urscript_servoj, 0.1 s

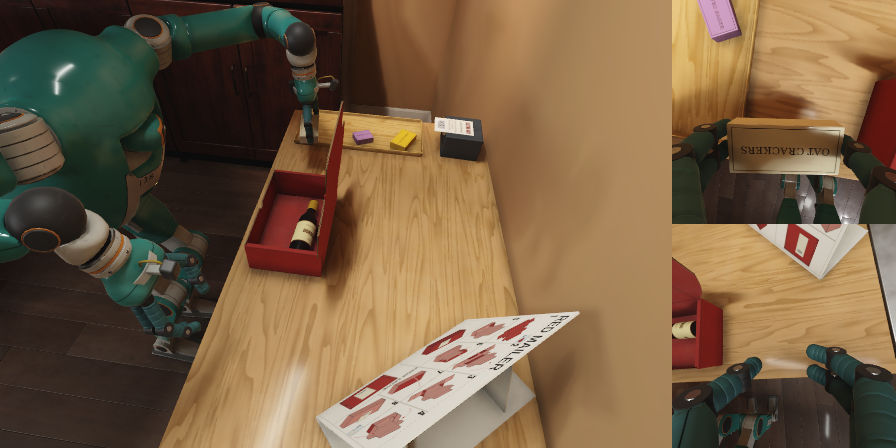R joints 127 125 -93 124 -78 66 -60, 438 -413 975, 43 14 -89, -3 -99 -17, 45, tips 0 -31 146, 12 31 147, -12 31 147. L joints 93 69 -51 111 -93 99 -20, 504 214 899, 10 1 -100, 13 -99 0, 102, tips 0 61 146, 12 -58 147, -12 -58 147. Torso joints 385. Base. Camera 684 -691 1499, -8 67 -73, 99 14 3
servoj([2.2177, 2.1858, -1.6169, 2.1688, -1.3535, 1.1560, -1.0512]) # right
rq_move(164) # right
set_thumb([0.000, -0.031, 0.146]) # right
set_index([0.012, 0.031, 0.147]) # right
set_middle([-0.012, 0.031, 0.147]) # right
servoj([1.6234, 1.2104, -0.8825, 1.9379, -1.6249, 1.7281, -0.3546]) # left
rq_move(48) # left
set_thumb([0.000, 0.061, 0.146]) # left
set_index([0.012, -0.058, 0.147]) # left
set_middle([-0.012, -0.058, 0.147]) # left
set_torso([0.385])
set_base([0.000, 0.000, 0.0000])

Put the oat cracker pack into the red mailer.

servoj([2.2179, 2.1871, -1.6176, 2.1686, -1.3523, 1.1549, -1.0531]) # right
rq_move(163) # right
set_index([0.012, 0.032, 0.147]) # right
servoj([1.7155, 1.0752, -0.9323, 1.9188, -1.6215, 1.7672, -0.2717]) # left
rq_move(78) # left
set_thumb([0.000, 0.052, 0.147]) # left
set_index([0.012, -0.051, 0.148]) # left
set_middle([-0.012, -0.048, 0.147]) # left
